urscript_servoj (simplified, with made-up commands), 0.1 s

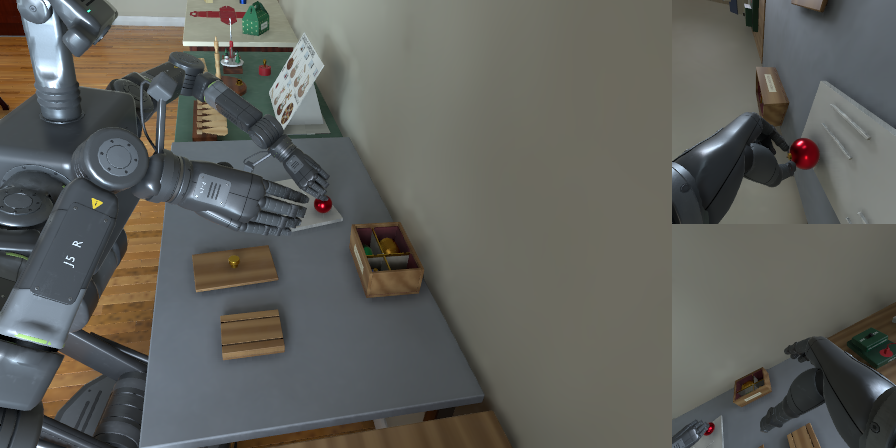R joints 77 72 -25 137 83 -78 110, 386 -190 398, 32 77 -55, 91 -41 -4, 96, tips 15 -12 123, 21 106 124, 4 106 125, -13 107 122, -28 104 102. L joints 56 83 -71 120 50 -22 -28, 480 331 68, 66 25 -71, -35 94 0, 8, tips 15 -30 125, 16 -63 125, 6 -44 74, -10 -40 66, -21 -39 60. Torso joints 250. Base. Camera 457 -798 782, 5 81 -58, 100 -1 7
right: servoj([1.3483, 1.2584, -0.4392, 2.3911, 1.4517, -1.3533, 1.9123])
right: rq_move(0)
right: set_thumb([0.015, -0.012, 0.123])
right: set_index([0.021, 0.106, 0.124])
right: set_middle([0.004, 0.106, 0.125])
right: set_ring([-0.013, 0.107, 0.122])
right: set_little([-0.028, 0.104, 0.102])
left: servoj([0.9739, 1.4525, -1.2387, 2.0906, 0.8805, -0.3883, -0.4932])
left: rq_move(233)
left: set_thumb([0.015, -0.030, 0.125])
left: set_index([0.016, -0.063, 0.125])
left: set_middle([0.006, -0.044, 0.074])
left: set_ring([-0.010, -0.040, 0.066])
left: set_little([-0.021, -0.039, 0.060])
set_torso([0.250])
set_base([0.000, 0.000, 0.0000])

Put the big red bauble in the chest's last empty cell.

left: servoj([0.9733, 1.4501, -1.2390, 2.0879, 0.8800, -0.3877, -0.4940])
left: rq_move(232)
left: set_index([0.015, -0.064, 0.125])
left: set_little([-0.022, -0.040, 0.059])
